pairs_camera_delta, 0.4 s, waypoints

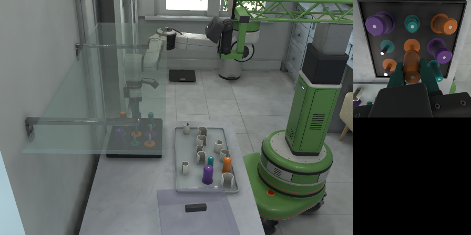R -179 -26 1498, -3 85 52, -22 -52 83, 30. Base. Camera 929, 3 -85 -53

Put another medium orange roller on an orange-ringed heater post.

position x=-3 y=+26 z=+16 rotation rx=+0.2 ry=+0.3 rz=+0.1 grip=-29 | base forward=+0 left=+0 turn_left=+0.0
